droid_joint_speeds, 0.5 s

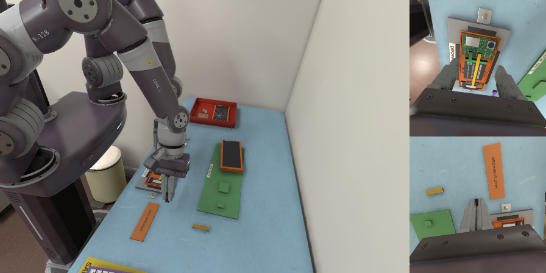R joints -23 19 30 107 -26 34 -40, 373 -119 58, 0 -27 -96, -100 7 -2, 6. L joints -19 8 36 115 29 20 -103, 326 57 59, -1 -17 -99, 100 -8 0, 73. Torso joints 653. Base. Camera 494 -506 540, -7 82 -57, 99 13 7

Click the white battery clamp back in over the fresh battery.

[-0.49, 0.12, -0.01, -0.13, 0.19, 0.09, 0.32, 1.00, 0.54, 0.12, -0.03, 0.10, -0.85, -0.19, 0.27, 0.22, 0.000, 0.000, 0.000, 0.000]
